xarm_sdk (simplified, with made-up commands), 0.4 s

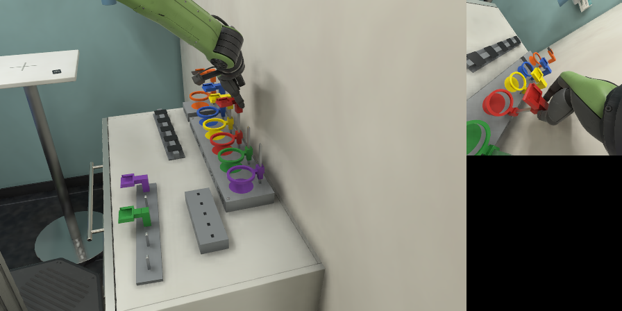R 377 -650 173, 29 -29 -91, 75 66 3, 5, tips 14 32 124, 17 59 126, 7 45 63, -10 43 56. Base. Camera -467 -1031 602, 76 36 -54, 42 -91 0
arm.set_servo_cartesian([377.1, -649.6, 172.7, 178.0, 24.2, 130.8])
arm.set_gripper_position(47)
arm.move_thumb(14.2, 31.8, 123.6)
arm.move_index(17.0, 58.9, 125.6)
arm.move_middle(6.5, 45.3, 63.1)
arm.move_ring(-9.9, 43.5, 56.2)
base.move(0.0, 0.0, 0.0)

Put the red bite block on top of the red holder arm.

arm.set_servo_cartesian([375.9, -648.4, 167.0, 178.3, 25.2, 129.9])
arm.set_gripper_position(0)
arm.move_thumb(16.0, 48.0, 118.5)
arm.move_index(19.2, 40.9, 118.3)
arm.move_middle(6.5, 45.3, 62.1)
